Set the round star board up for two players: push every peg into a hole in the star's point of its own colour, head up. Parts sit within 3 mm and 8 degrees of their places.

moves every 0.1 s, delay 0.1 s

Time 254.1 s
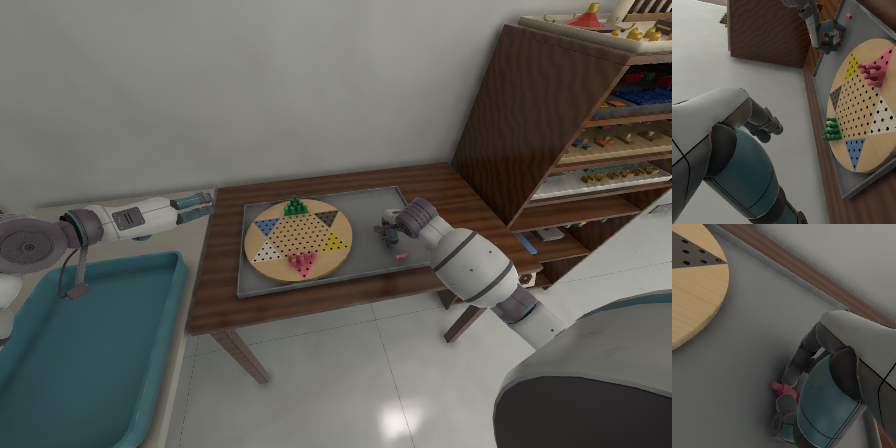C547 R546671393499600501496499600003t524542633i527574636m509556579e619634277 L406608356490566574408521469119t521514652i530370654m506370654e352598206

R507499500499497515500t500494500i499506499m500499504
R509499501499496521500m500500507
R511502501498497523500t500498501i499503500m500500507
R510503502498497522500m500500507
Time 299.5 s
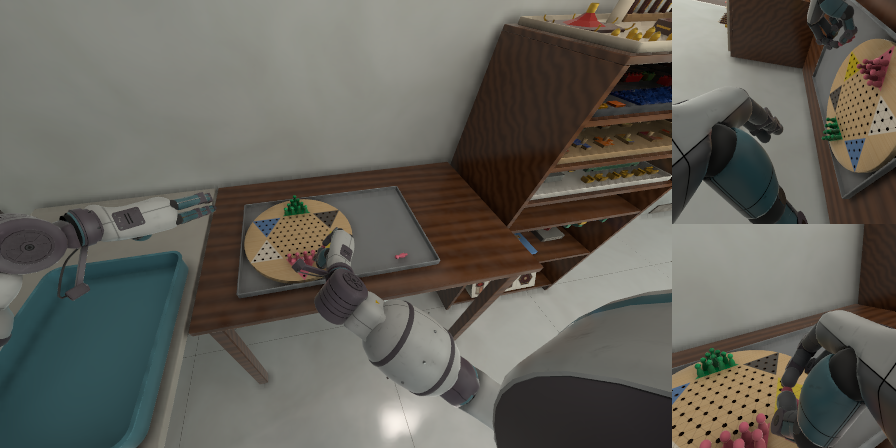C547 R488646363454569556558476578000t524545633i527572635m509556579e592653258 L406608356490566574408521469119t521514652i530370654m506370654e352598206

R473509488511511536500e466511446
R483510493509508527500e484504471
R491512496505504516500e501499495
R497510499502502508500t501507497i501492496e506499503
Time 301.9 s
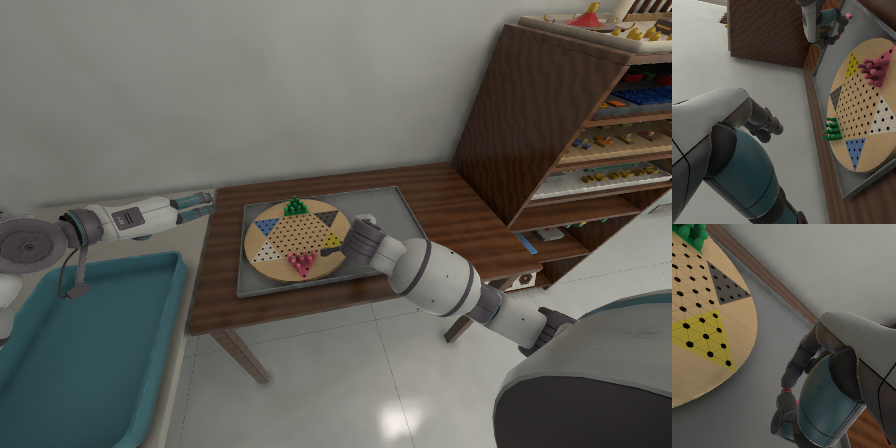C547 R525657375526595516506482598000t524544633i527571636m509556579e611633291 L406608356490566574408521469119t521514652i530370654m506370654e352598206

R500526501e500502494
R499515499e500502495
R500507499t501508497i501491495
Rt501505498i501494496m500500499
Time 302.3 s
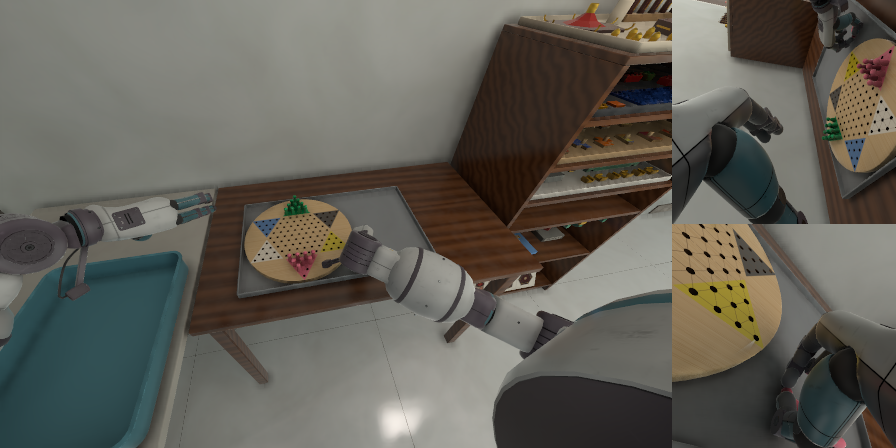C547 R527670376531594512501487599000t524544633i527571636m509556579e611634289 L406608356490566574408521469119t521514652i530370654m506370654e352598206

Rt501503499i501495497
R500500500
hold
R500499500
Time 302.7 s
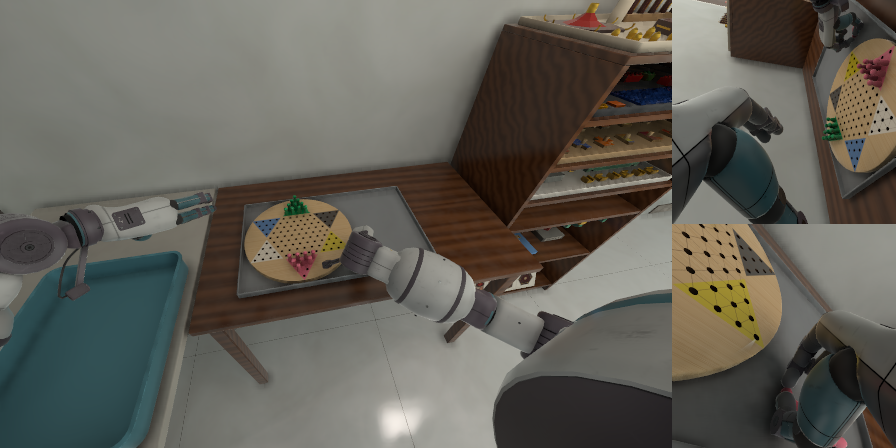C547 R527670376530594512501487599000t525544633i527571635m509556578e612634289 L406608356490566574408521469119t521514652i530370654m506370654e352598206

R500492501500499500500
R501484504500495500500
R504482512499483500500
R507486521498472499500t500504498
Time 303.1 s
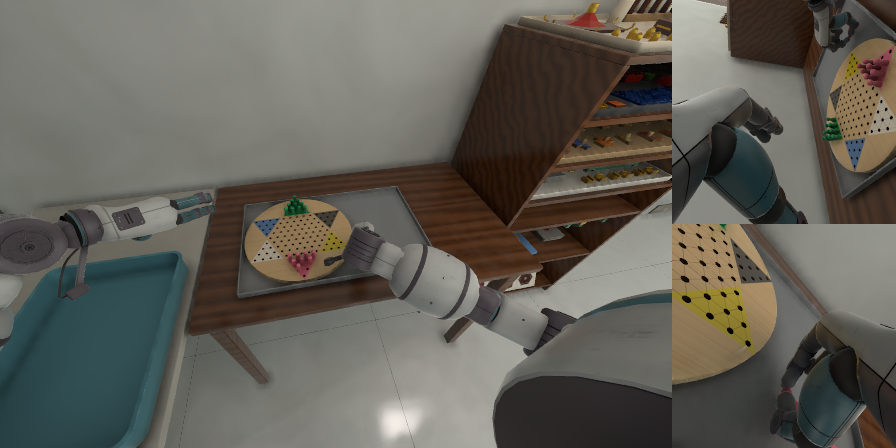C547 R527666377530594514495487599000t525544634i527571635m509556578e613632290 L407608356490566574408521469119t521514652i530370654m506370654e352598206

R510491528498465499500m500500501e549448516
R511496532497463500500t500505498i501494496e548441518
R512498534497462500500t500506498i501493496e541439519
R512499535498463501500t501508497i502492495e532440520
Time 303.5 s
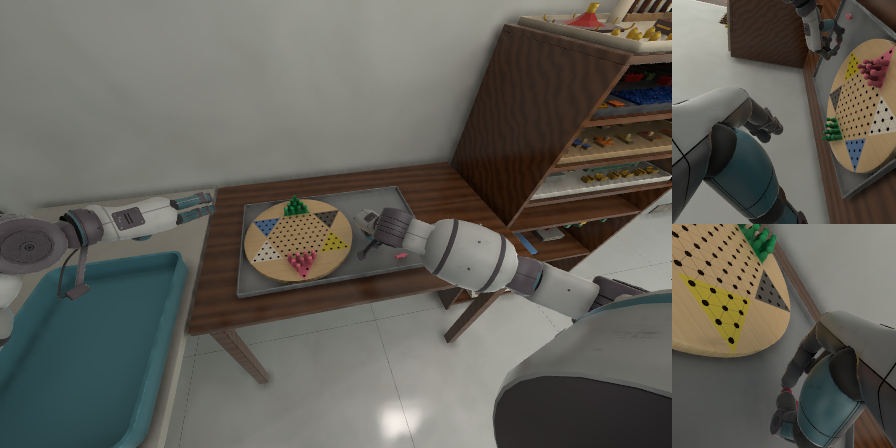C547 R530663389524594524447491584000t524544633i527571635m509556579e630613297 L406608356490566574407521469119t521514652i530370654m506370654e352598206

R511499533499466501500i502491495
R511499530499469501500t501509496i502490494
R510499526499473501500
R509499524499477501500
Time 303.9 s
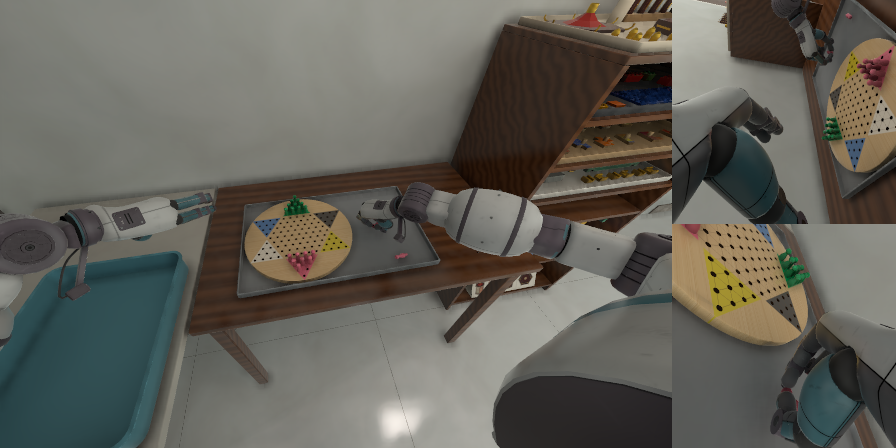C547 R534662401513594531416494554000t524544633i527571635m509556579e640591306 L406608356490566574408521469119t521514652i530370654m506370654e352598206

R507500521499479500500
R507500520499480500500
R506500520499481500500
R506500520500480499500
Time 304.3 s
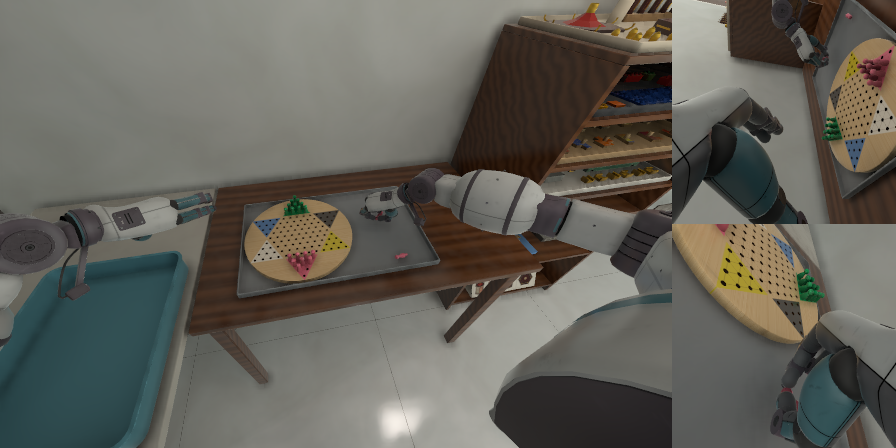C547 R537662412503594533402495521000t524544633i527571635m509556579e639584313 L406608356490566574408521468119t521514652i530370654m506370654e352598206

R507500522500477499500
R508500525500475499500
R508502526500471498500
R508504526500468498500
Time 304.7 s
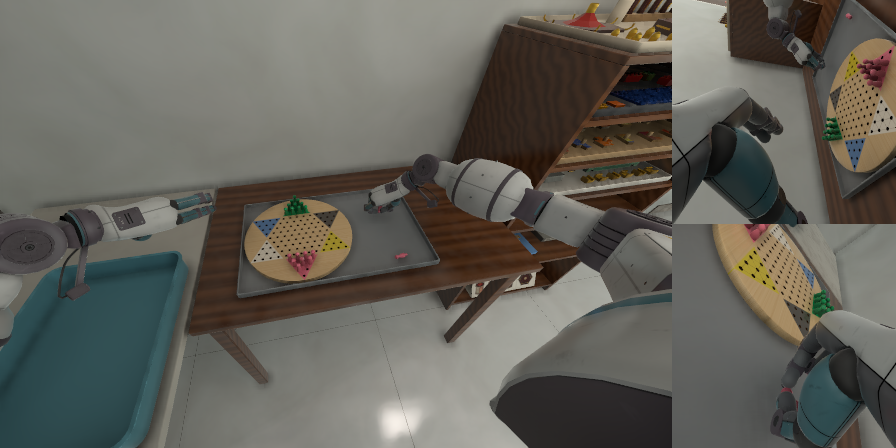C547 R540662422492594533401497486000t524544633i527571635m509556579e631589318 L406608356490566574408521468119t521514652i530370654m506370654e352598206

R507508523501466497500
R505513518501467497500
R502516511500476497500
R500516505500488498500
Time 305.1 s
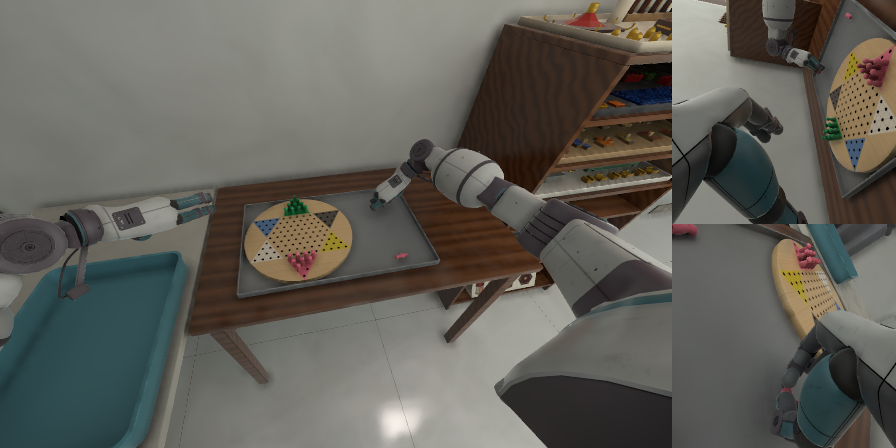C547 R542665429480594529416499446000t524544633i527571635m509556579e611595330 L406608356490566574408521468119t521514652i530370654m506370654e352598206

R501512501
R501506499t501508497i502491495
R501502500500500498500t500504498i501494496m500500499
Rt500503499i501495497
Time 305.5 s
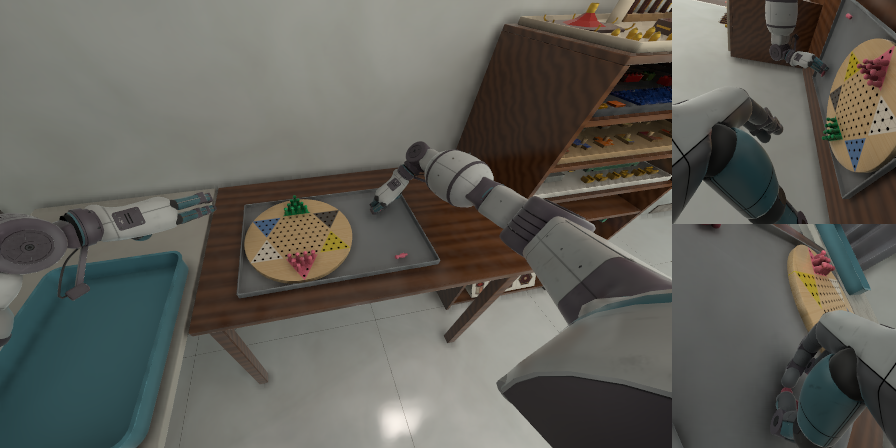C547 R542670431478594527422500437000t524544633i527571635m509556579e605596334 L406608356490566574408521469119t521514652i530370654m506370654e352598206

hold
hold
Rt500503499i501496498
Rt500501499i500499499
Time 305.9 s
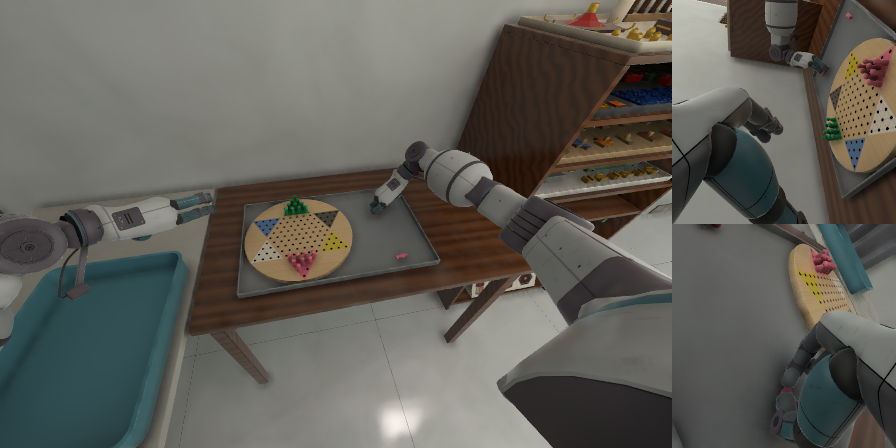C547 R543670431479594526423500437000t524544633i527571635m509556578e604596334 L407608356490566574408521469119t521514652i530370654m506370654e352598206

R500501499t500499500i500501500
hold
R500501500t500499500i500501500
Rt500499500i500501500
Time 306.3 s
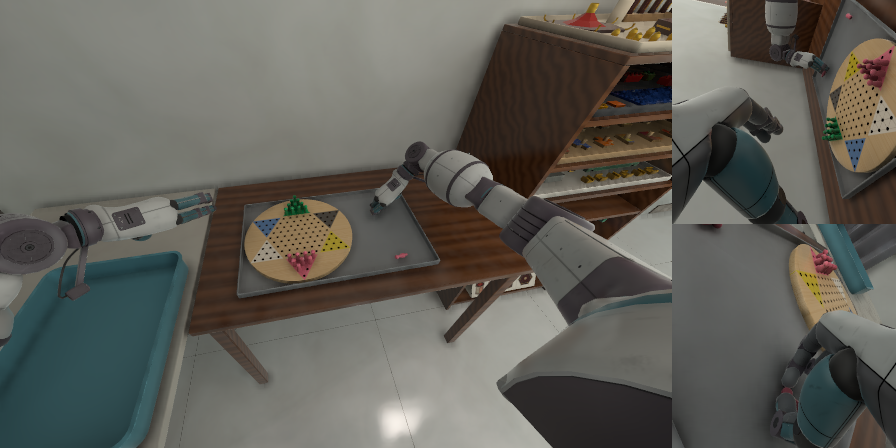C547 R543670431479594527422501437001t524543633i527572635m509556578e604596334 L406608356490566574408521469119t521514652i530370654m506370654e352598206

Rt500496500i499504500
Rt500493500i499508500m500499504
Rt500495500i499508500m500499507
Rt500498500i499507500m500500507
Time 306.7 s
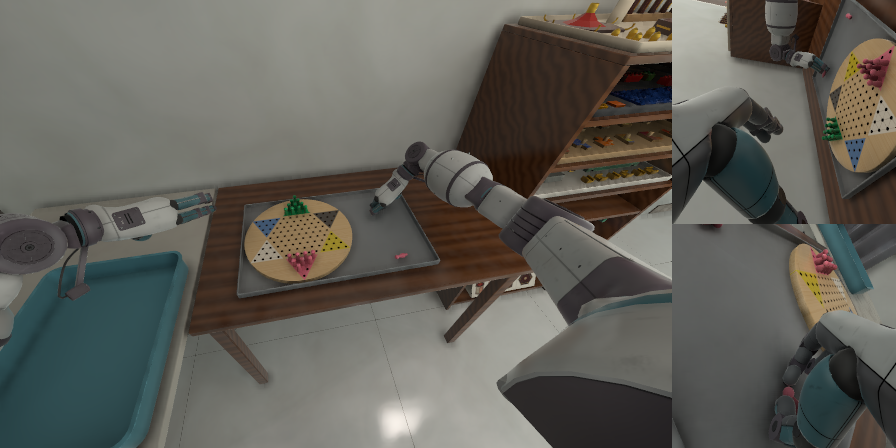C547 R543670431479594526422501437008t524538633i526578635m509555580e604596334 L406608356490566574408521469119t521514652i530370654m506370654e352598206

Rm500500507
R500499500m499500507
Ri500500501m499499506
R500499500i500498501m500499504
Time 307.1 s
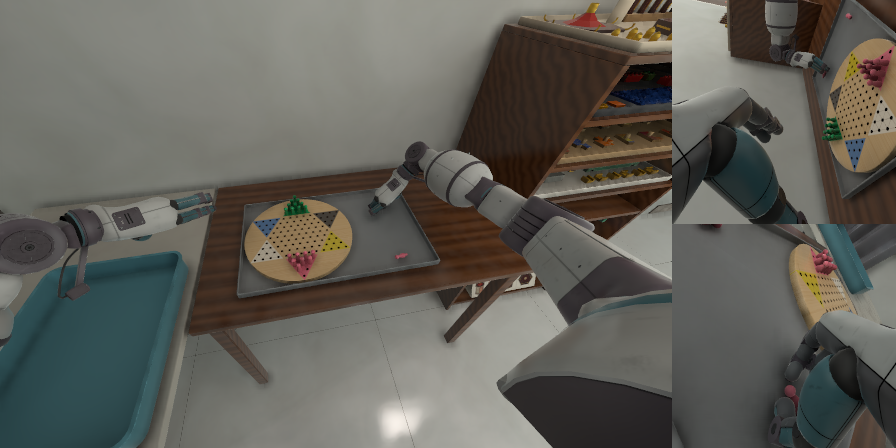C547 R543670431479594527422501437011t524537633i526583635m508555590e604596334 L406608356490566574408521469119t521514652i530370654m506370654e352598206

R500497500i500497500
R500489500i500497500m500500501
R500480500499502500500
R500470500496514500500i500499500e521488495
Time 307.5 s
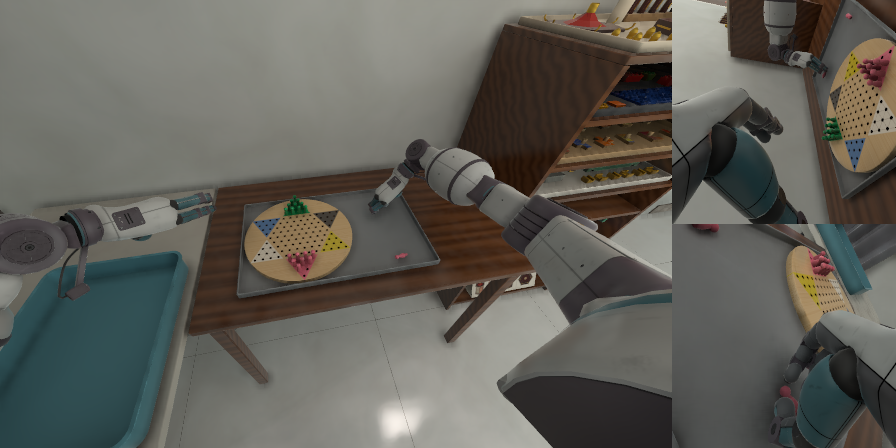C547 R543667431479594527422501437010t524537633i526580636m509554592e605596334 L407608356490566574408521469119t521514652i530370654m506370654e352598205

R501466499493527500500
R502472499491536501500
R501484499490541503500
R501494498490543504500
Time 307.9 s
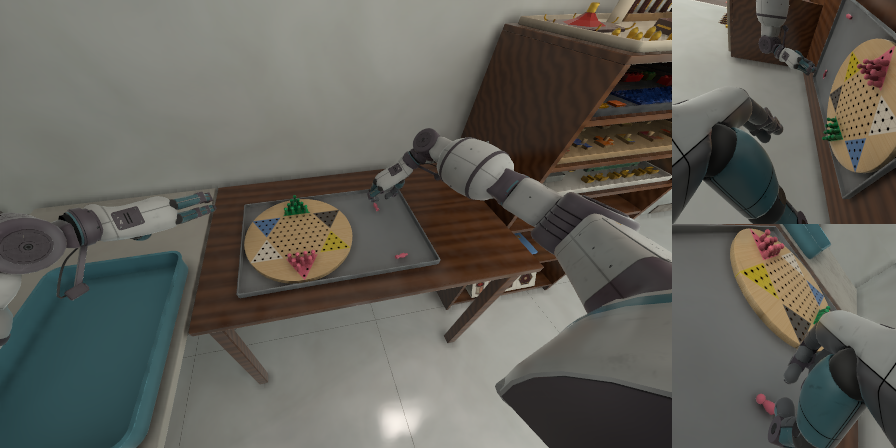C547 R543655430490597523403496475009t524537633i526579636m508554592e616590330 L407607356490566574407521469119t521514652i530370654m506370654e352598206

R501498498490542505500e531488481
R501499498491539506500
R501500497493536506500
R501501497494534506500
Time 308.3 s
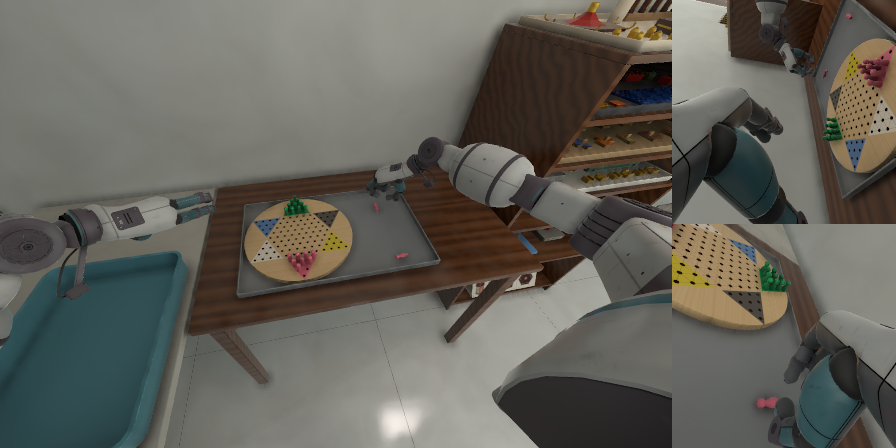C547 R544654429495599513405491528009t524537633i526579636m508554592e628586322 L407607356490566574407521469119t521514652i530370654m506370654e352598205

R501500497495532507500
R501500497495530507500e513496488
R501501497496529507500e509504487
R500501497497528507500e506512486
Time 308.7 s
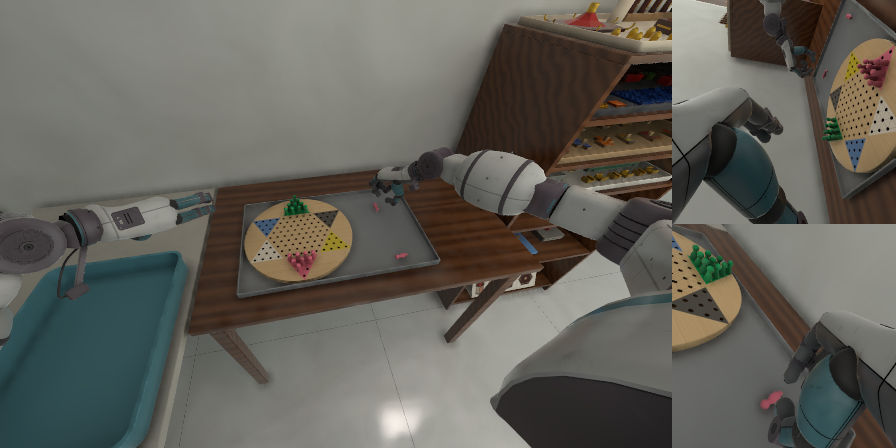C547 R544654428489599507433488574009t524537633i526579636m508554592e635583318 L406608356490566574408521469119t521514652i530370654m506370654e352598206

R500501497497529507500e503520485
R501502497497531507500
R501501497497532508500
R500500497498534508500
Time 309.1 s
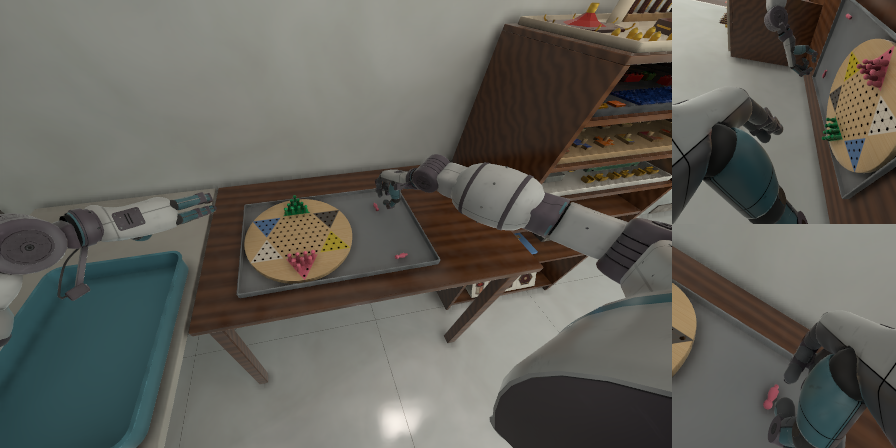C547 R544654426481598508473487595009t524537633i526579636m508554592e636589312 L407608356490566574408521469119t521514652i530370654m506370654e352598206

R499502495499539509500
R500502495500542511500
R500502495501544512500
R499502496502545511500
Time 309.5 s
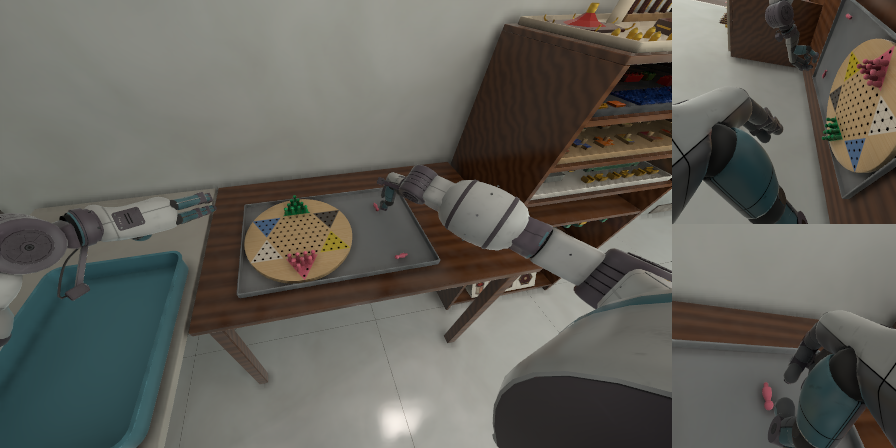C547 R544654425472594519531490595009t524537633i526579636m508554592e632604306 L406608356490566574408521469119t521514652i530370654m506370654e352598206

R498505496503545510500
R497507496505544510500e446547496
R497510496506544509500e442542499
R497513498506539507500e443535500
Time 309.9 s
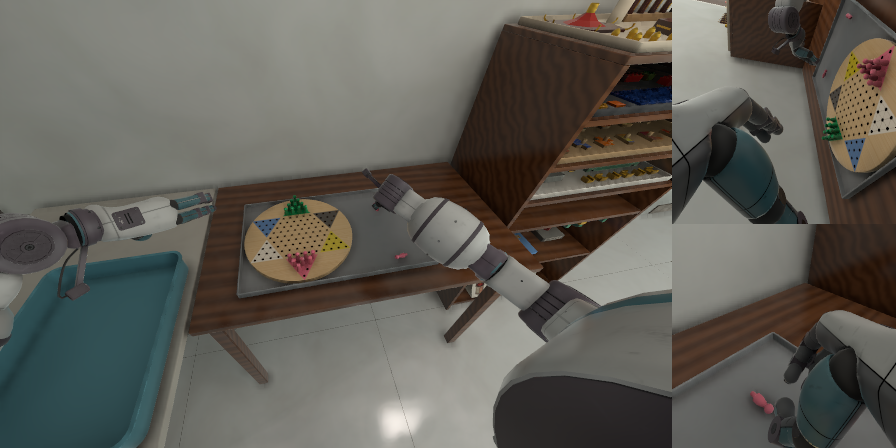C547 R544655424474588539578496563009t524537633i526579636m508554592e614625301 L406608356490566574408521469119t521514652i530370654m506370654e352598206

R497518498504526504500e458524499
R498518500502514501500e476513499
R499512499
R500504500
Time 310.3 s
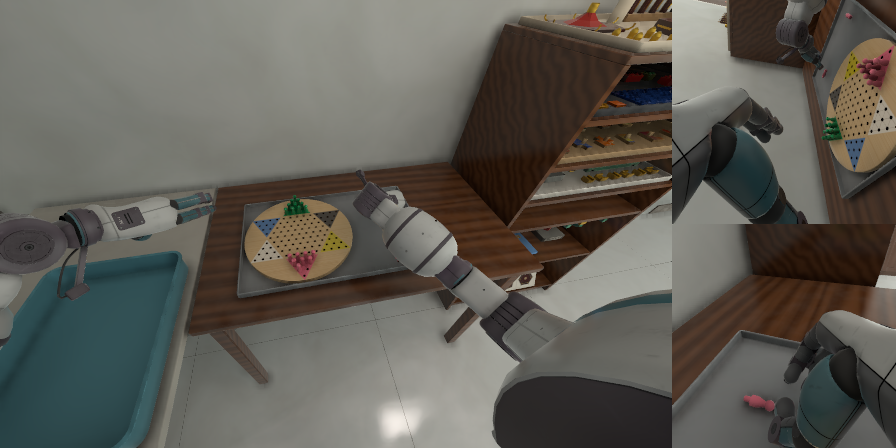C547 R544662424485584553597500526009t524537633i526579636m508554592e597635300 L407608356490566574408521469119t521514652i530370654m506370654e352598206

hold
hold
R495510510500501500500
R492519519500502499500
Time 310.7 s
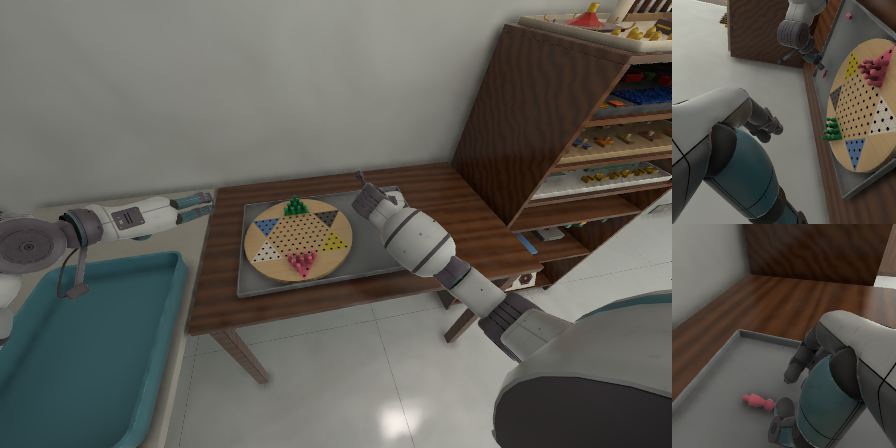C547 R543662425486584553597500525009t524537633i526579636m508554592e596636301 L407608356490566574408521469119t521514652i530370654m506370654e352598206

R493520515500502499500
R497515506
R500510501
R501507499
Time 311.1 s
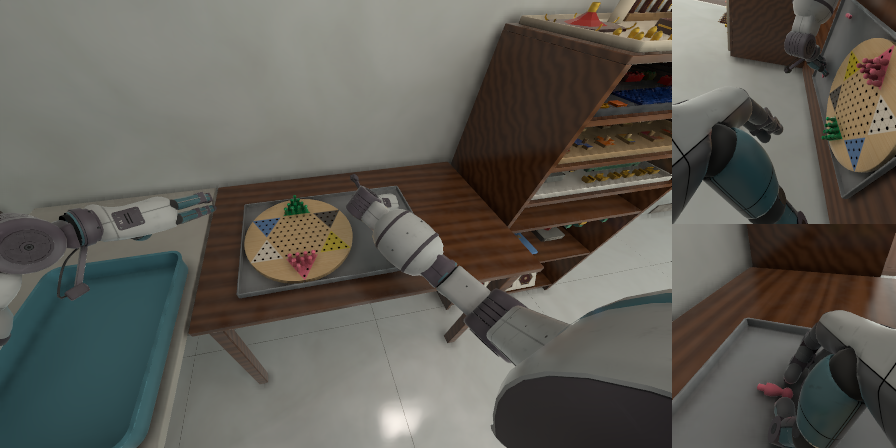C547 R541670430488584553597499523009t524537633i526579636m508554592e590637303 L407608356490566574408521469119t521514652i530370654m506370654e352598205

R500504500
R500503500
R500503500
hold
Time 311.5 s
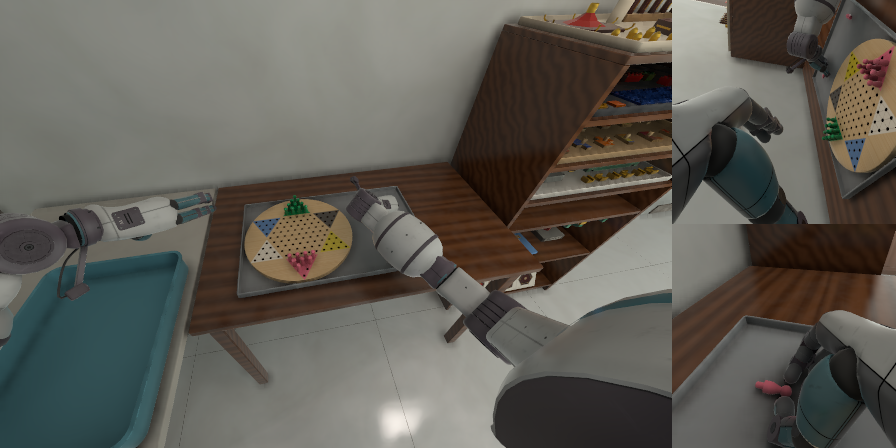C547 R541671430488584553597499523009t525538633i526579636m508554592e589638303 L407608356490566574408521469119t521514652i530370654m506370654e352598206

hold
R500503501t499502501i500496500
R501503501t499503501i501495500
R501503501
Rt499503500i501495500
Rt499503500i500495500
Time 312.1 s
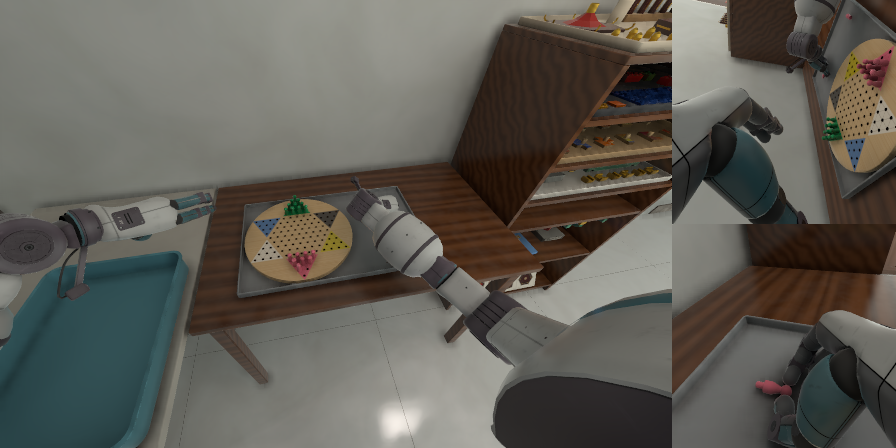C547 R541671430488584553597499524005t525540633i527575635m508554592e589638303 L407608356490566574408521469119t521514652i530370654m506370654e352598206

Rt499503500i500495500
Rt499500500i500499500
Rt499502499i501497498m500500499
Rt499506497i501493496m500500496
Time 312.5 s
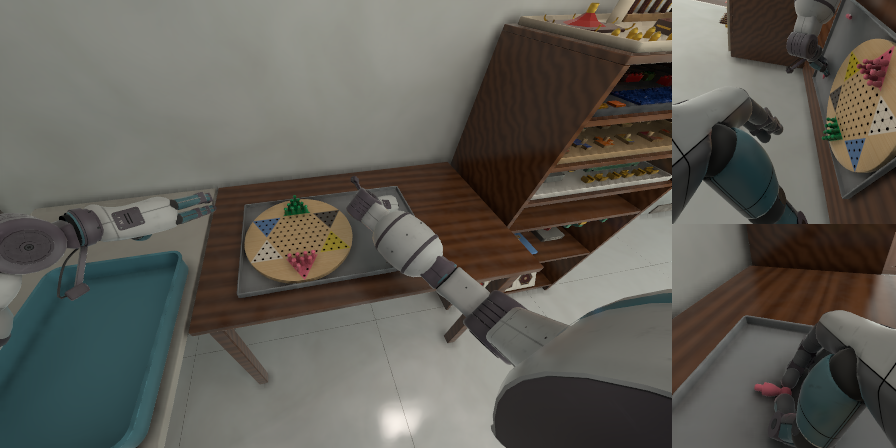C547 R541671430488584553597499523002t525541633i527571636m508554592e589638303 L407608356490566574408521469119t521514652i530370654m506370654e352598206

Rt500510496i502491495
Rm500500496
R501500500t500510497i502491496m500500496
R500492500m500500496e504496503
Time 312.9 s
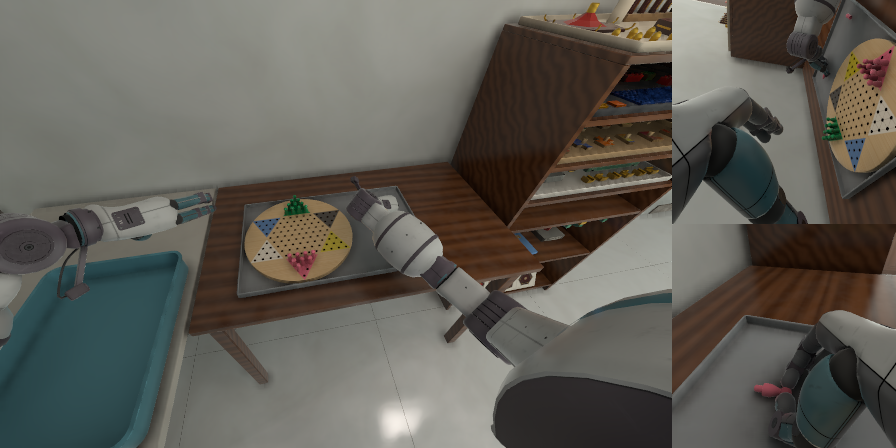C547 R541671430488584553597499523000t525542632i528569635m508554589e589638303 L407608356490566574408521469119t521514652i530370654m506370654e352598206

R499480500500499500500m500500496e507494505
R498461498500494500500m500500496e515490505
R496451493500486499500t501505498i500494497m500500496e526486503
R492454489500473497500t501504498i500496498m500500496e545479497
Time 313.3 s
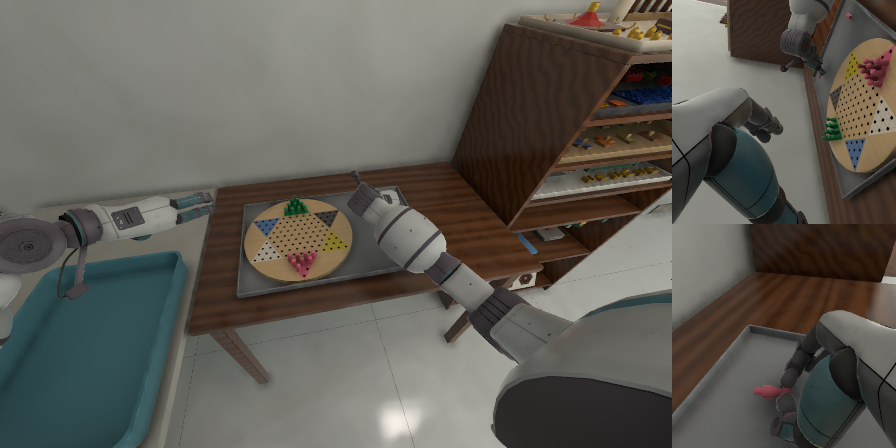C547 R541663429486584553596499527000t524543633i528569635m508554583e592635304 L407608356490566574408521469119t521514652i530370654m506370654e352598205

R487468483500462495500t501505498i500494497m500501497e559472491
R482480477501457494500t502507497e564467489
R478486474502456493500t502508496i502493496e560462490
R474493471503456492500t502509496i502492496e553459494
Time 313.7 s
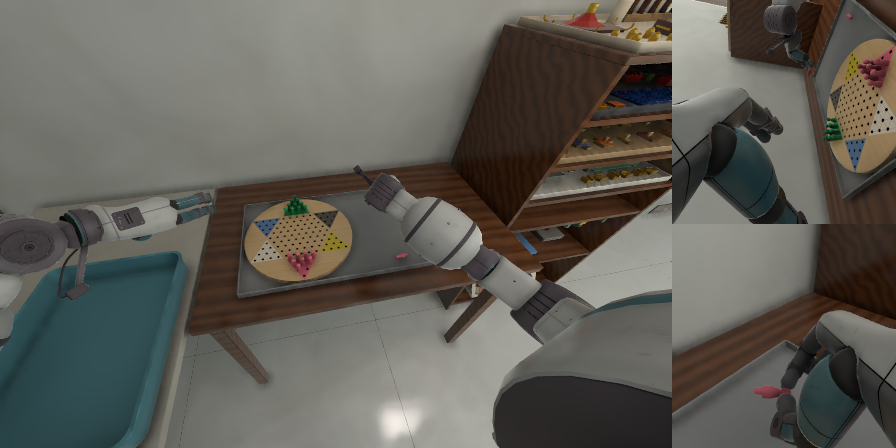C547 R534648423470585542572492569000t524542633i527569635m508555579e614624302 L406608356490566574408522469119t521514652i530370654m506370654e352598206

R472496469504456491500t502510496i502491495e546455499
R472500468505457489500e538455503
R472498468507457489500t501511496i501490495e531454508
R471499468508458489500e523456511
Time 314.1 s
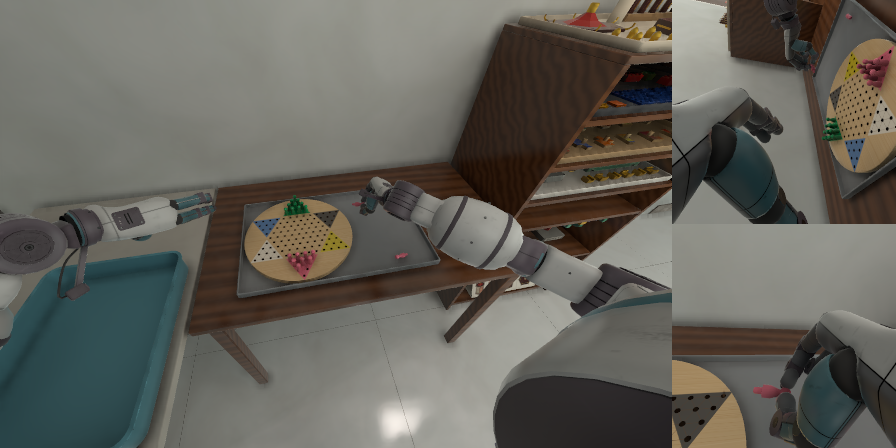C547 R522646409463589525516479597000t525543633i528569635m508555579e632607302 L407608356490566574407521469119t521514652i530370654m506370654e352598206

R471500468510458489500
R471499468512459489500
R471500466514460489500
R470499466517461489500
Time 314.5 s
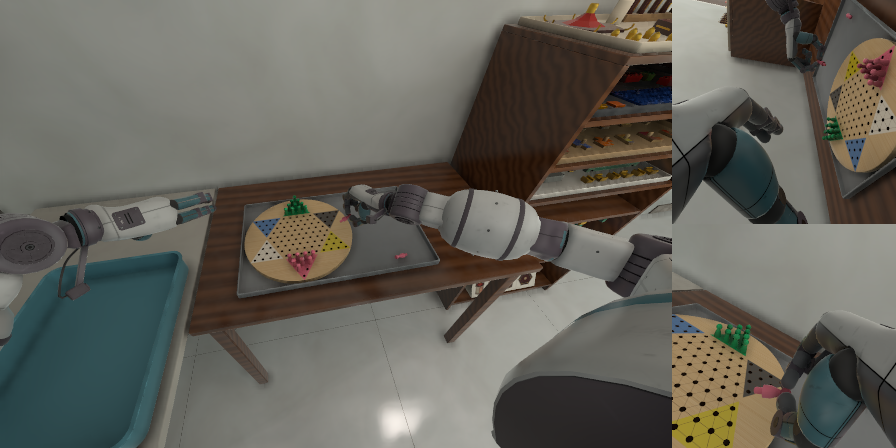C547 R510646395468593518454468583000t524543633i527570636m508555579e639591307 L406608356490566574408521469119t521514652i530370654m506370654e352598206

R469499466519461490500
R470500466520463491500
R470499467522465492500
R471500466523466493500
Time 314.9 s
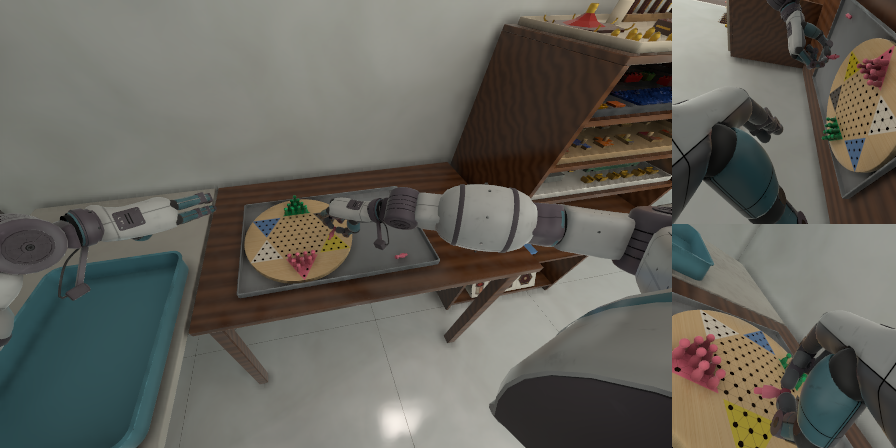C547 R497645381472592529414463535000t524543633i527569636m508555579e638582315 L406608356490566574408521469119t521514652i530370654m506370654e352598206

R471500466525467494500
R473501468528469495500
R475502470530470495500
R479504474532472496500t503510495
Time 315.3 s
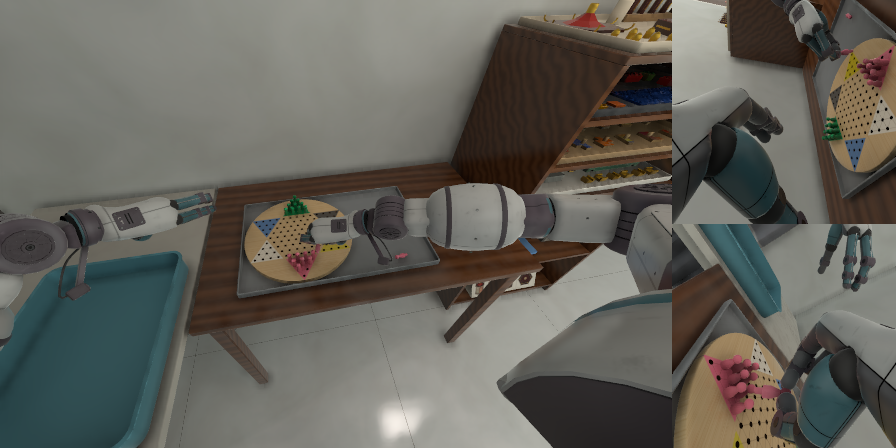C547 R486645370465582545406468485000t524543633i527570636m508555579e633576322 L406608356490566574408521468119t521514652i530370654m506370654e352598206

R484505480533475497500
R490508486526481498500
R495509493516488499500
R498507498508495499500t502509496
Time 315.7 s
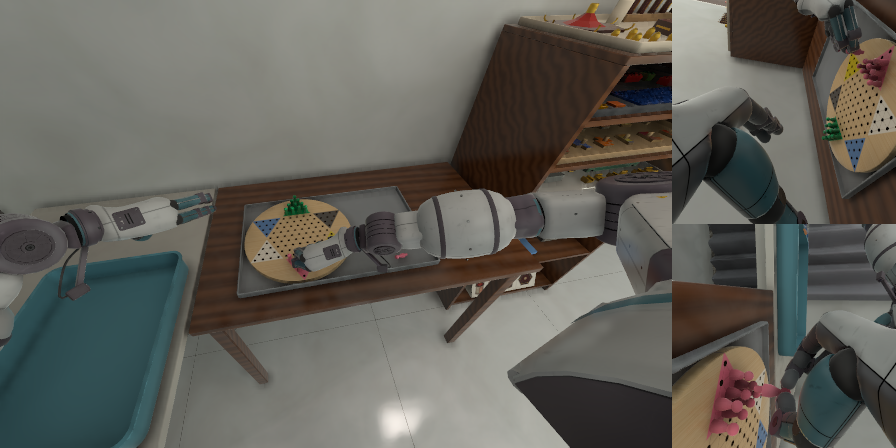C547 R477646360447557563421495438000t525543633i527570636m508555579e629574327 L406608356490566574408521469119t521514652i530370654m506370654e352598206

R499504499t501506497i501493496m500501499
Rt501504498i501495498
hold
Rt501505498
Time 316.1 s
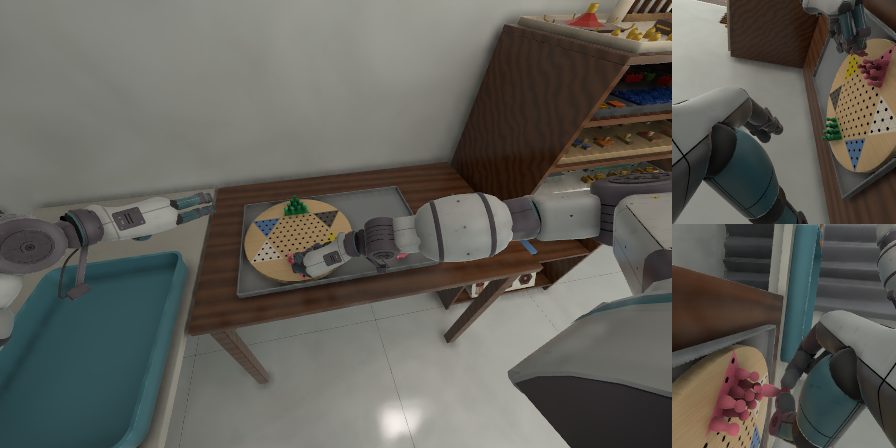C547 R476648360445552565424500435000t525543633i527569636m508556578e628575327 L406608356490566574408521469119t521514652i530370654m506370654e352598206

hold
hold
R500510500499499502500
R500519500497499503500
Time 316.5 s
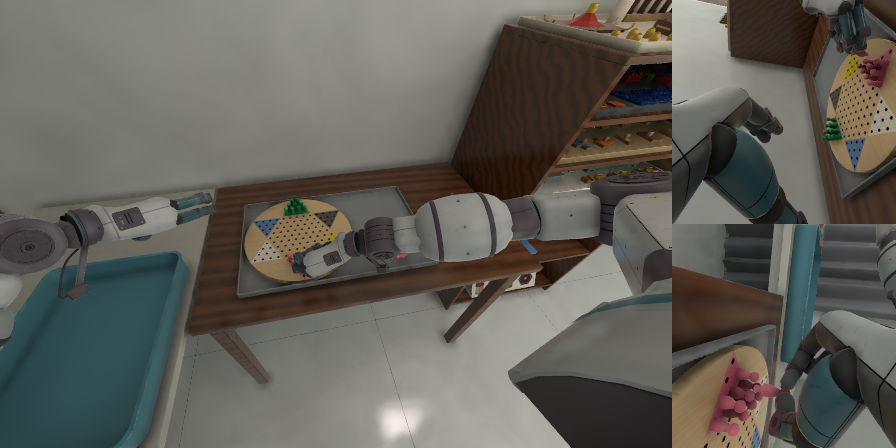C547 R476648360445553565424500435000t525542633i527569636m508556578e628575327 L406608356490566574408521469119t521514652i530370654m506370654e352598206

R500520501498500502500i501495497
R500515501
R501511500
R500505500
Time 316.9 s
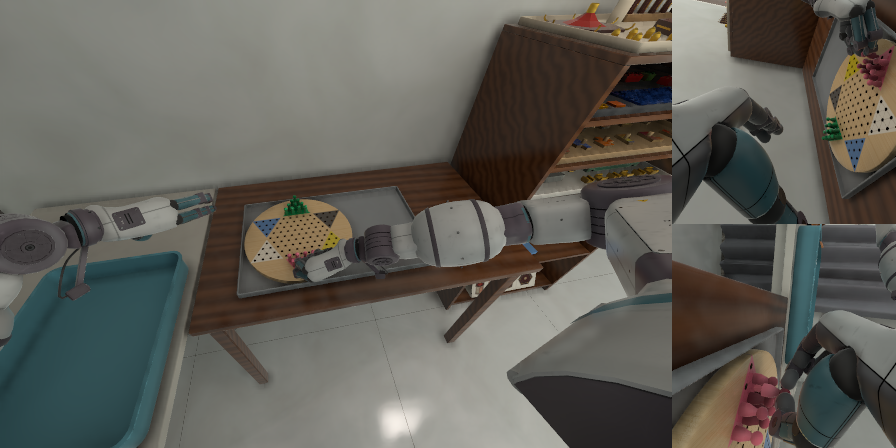C547 R476655360443553563424497435000t525542633i527569636m508556578e627578327 L406608356490566574408521469119t521514652i530370654m506370654e352598205

hold
hold
hold
hold
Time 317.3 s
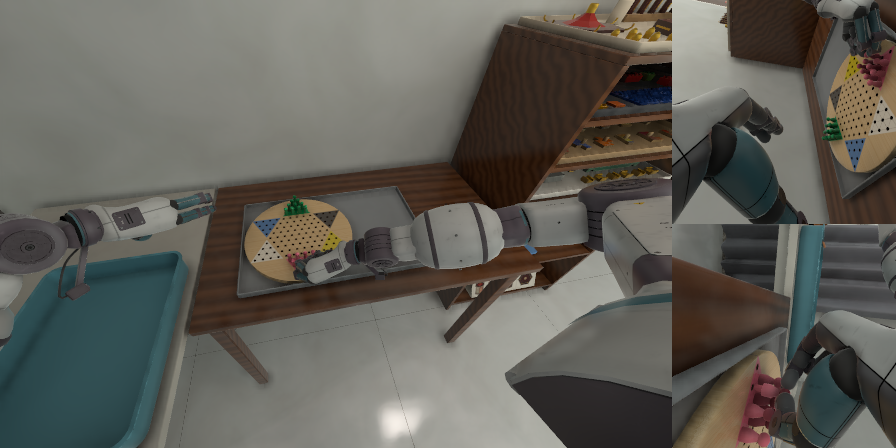C547 R476657360443552563424497435000t525542633i527569636m508556578e627579327 L406608356490566574408521469119t521514652i530370654m506370654e352598206

hold
R501501500
R501503500
R500503500
R499502500
hold
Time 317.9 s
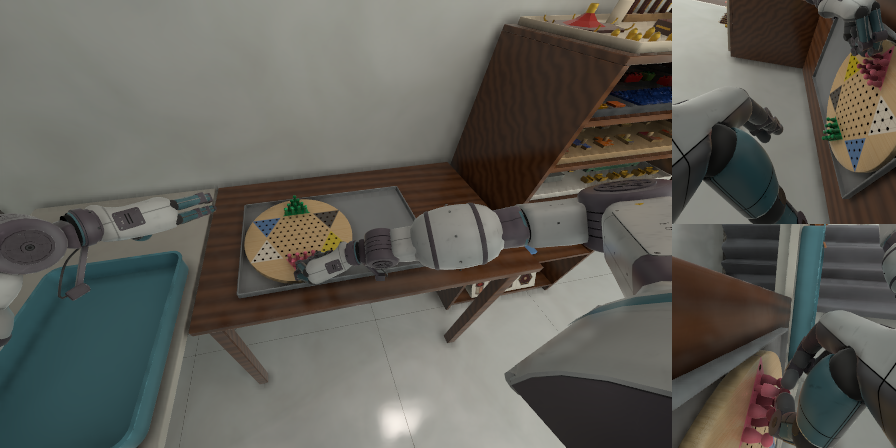C547 R476657360443552563424497435000t525542633i527569636m508556578e626579327 L406608356490566574408521469119t521514652i530370654m506370654e352598206

R500501500
hold
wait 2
R500502500
R500505500
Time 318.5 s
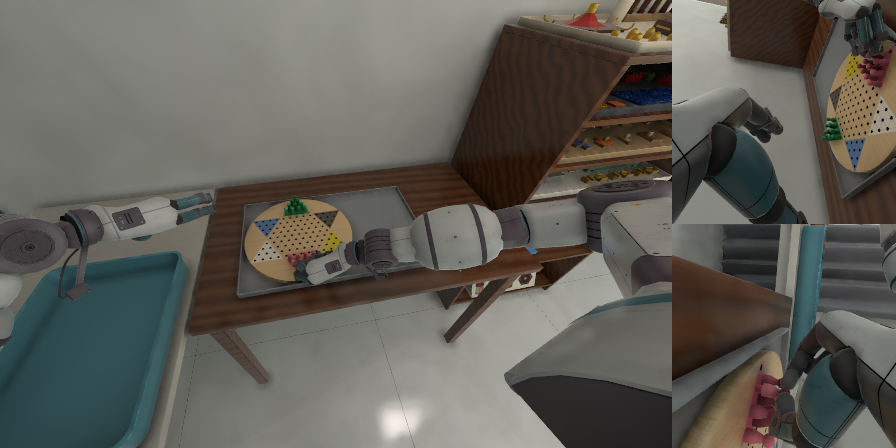C547 R476658360443552563424497435000t525542633i527569636m508556578e626579327 L406608356490566574408521469119t521514652i530370654m506370654e352598206

R500506500
R500504500
R500502500
hold
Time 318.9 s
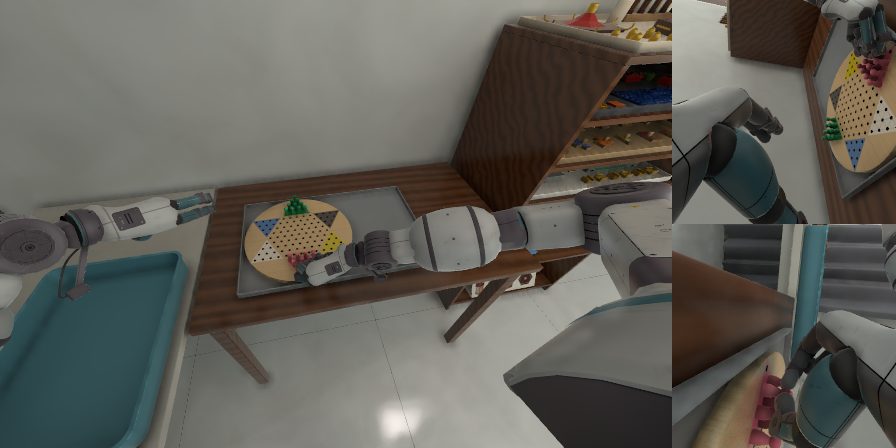C547 R476660360443552563424497435000t525542633i527569636m508556578e626580327 L406608356490566574408521469119t521514652i530370654m506370654e352598206

hold
Rt501504498i501497498
R500501500t500501499i500499499
Rt500499500i500501500
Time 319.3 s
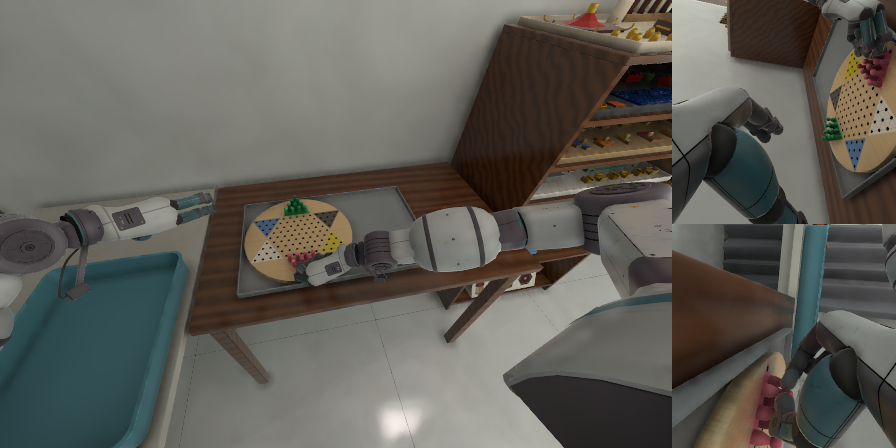C547 R476660360443552563424497435000t525542633i527569636m508556578e626580327 L406608356490566574408521469119t521514652i530370654m506370654e352598206

hold
Rt500499500i500501500
Rt500499500i500501500
Rt500497500i499504500m500500501
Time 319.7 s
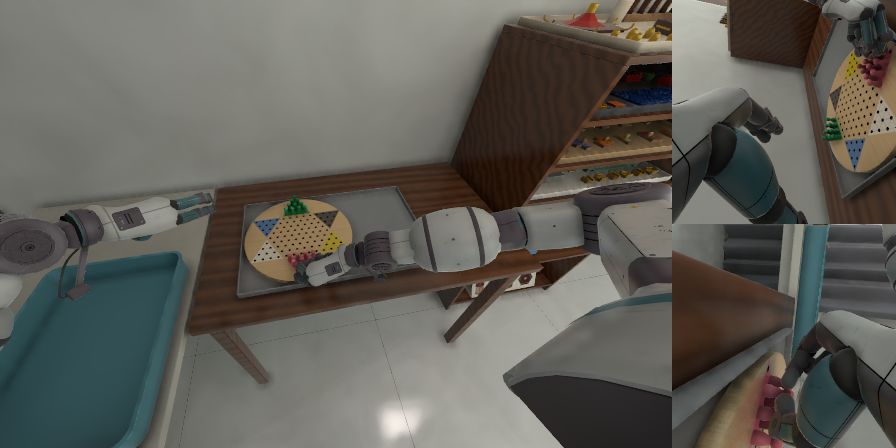C547 R476660360443552563424497435002t525541633i527570636m508556578e626581327 L406608356490566574408521469119t521514652i530370654m506370654e352598206

Rt500494500i499508500m500499506
Rt499496500m500499507
Rt499498500m500500507
Rt499501500m500500507
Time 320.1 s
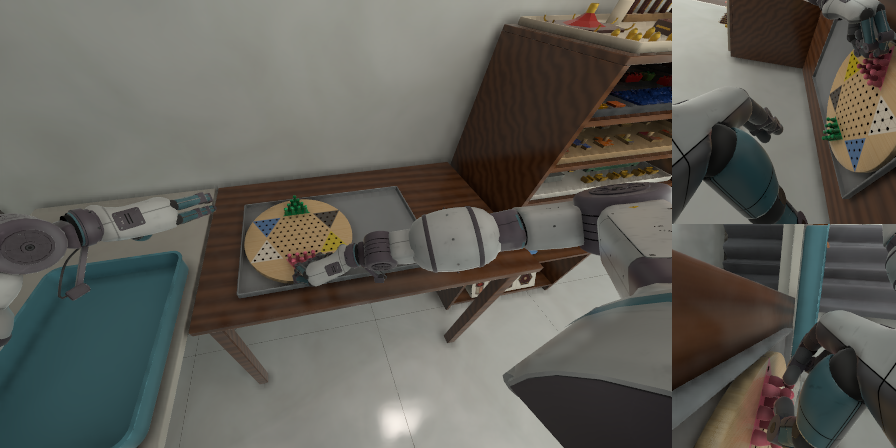C547 R476660360443552563424497435010t525537633i526577636m508555583e626581327 L406608356490566574408521469119t521514652i530370654m506370654e352598206

Rm500500506
R500499500m500499506
hold
R501497499
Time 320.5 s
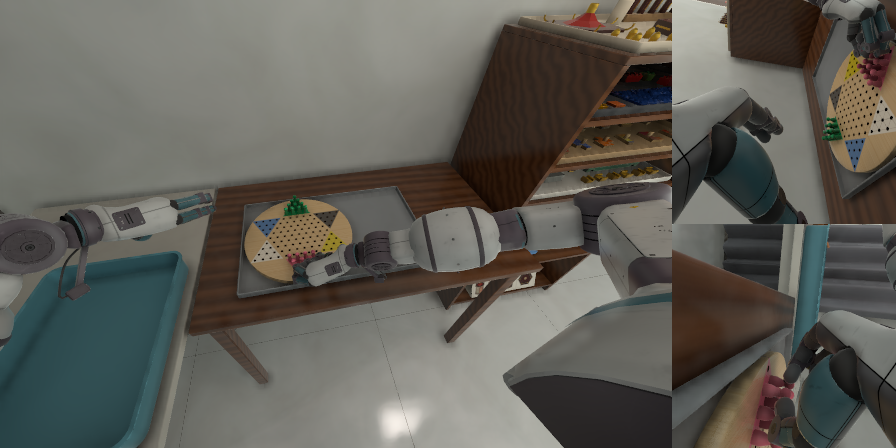C547 R476660360443552563424497435009t524537633i526579636m508555591e626581327 L406608356490566574408521469119t521514652i530370654m506370654e352598206

R505491496499501500500
R509486495498502500500
R513486498495507498500
R517490502492512496500e517509480
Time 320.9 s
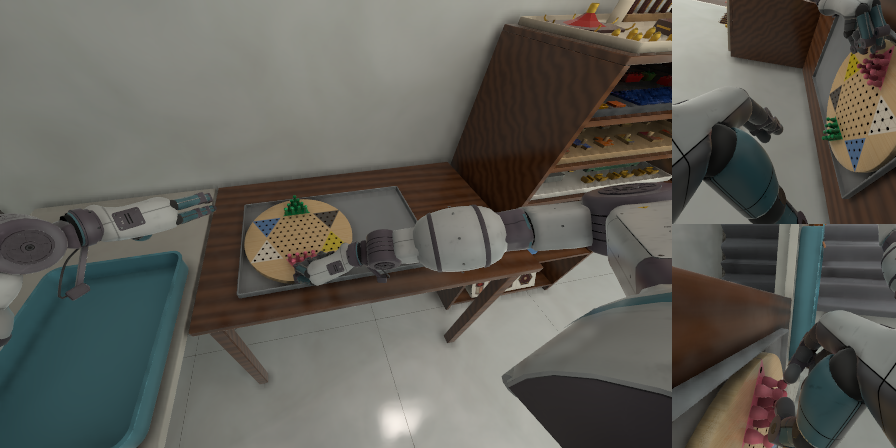C547 R478657359444553563423496436009t524537633i526579636m508554593e629579325 L406608356490566574408521469119t521514652i530370654m506370654e352598206

R520493504490515496500e516507482
R522492507489517496500e515504483
R531495510486521496500
R540497512484526496500
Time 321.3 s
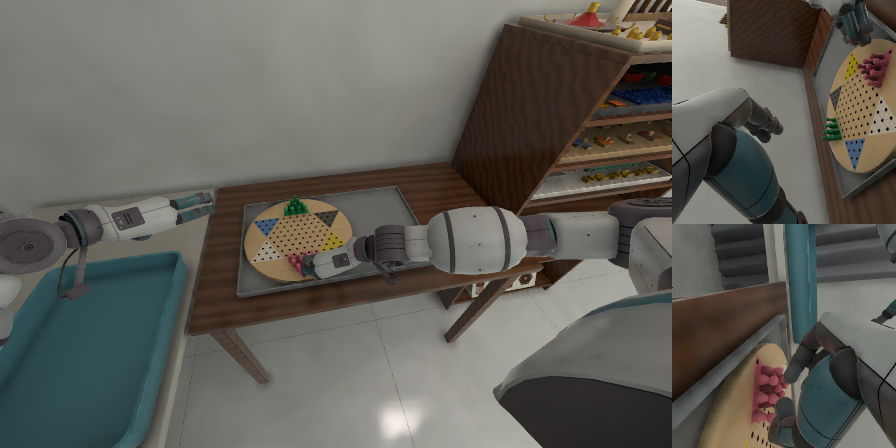C547 R487653360461566564412493454009t524537633i526579636m508554593e635581318 L407608356490566574407521469119t521514652i530370654m506370654e352598206

R548500514482530496500
R553499515480533497500
R557500517479536498500
R558501516479537499500e517472490
